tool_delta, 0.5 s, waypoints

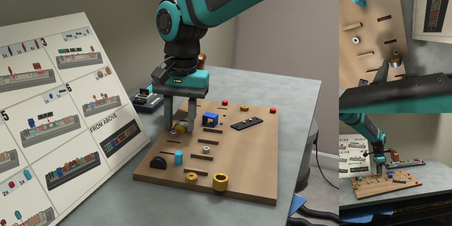R 25 324 680, 0 100 0, -96 0 29, 38. Camera 358, 0 40 92, 100 -1 0

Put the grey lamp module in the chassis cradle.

R500500505500499500486
